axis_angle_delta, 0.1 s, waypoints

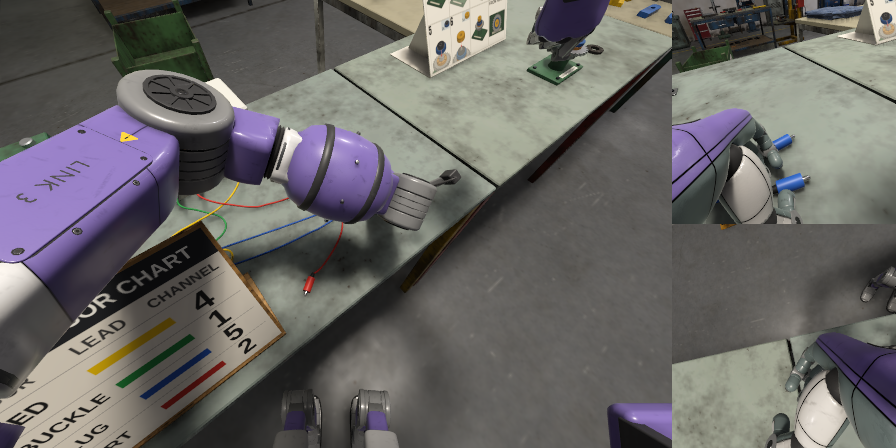R 598 -316 321, 80 -31 -51, -57 -13 -81, 16, tips 17 25 106, 17 68 108, 6 43 74, -10 40 66. L 510 -132 10, 21 -36 -91, -87 -50 0, 15, tips 17 -25 106, 17 -67 107, 6 -44 74, -10 -40 66. Base. Head 0 59. Camera 150 0 488, 51 0 -86, 0 -100 0

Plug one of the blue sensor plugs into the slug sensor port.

right position: 0.0 0.0 0.0; gripper: 1.6; thumb: 0.0 0.0 0.0; index: 0.0 0.0 0.0; middle: 0.0 0.0 0.0; ring: 0.0 0.0 0.0
left position: -0.1 -0.1 0.0; gripper: 1.5; thumb: 0.1 0.0 0.0; index: 0.0 -0.2 0.1; middle: 0.0 0.0 0.0; ring: 0.0 0.1 0.0
base: 0.0 0.0 0.0
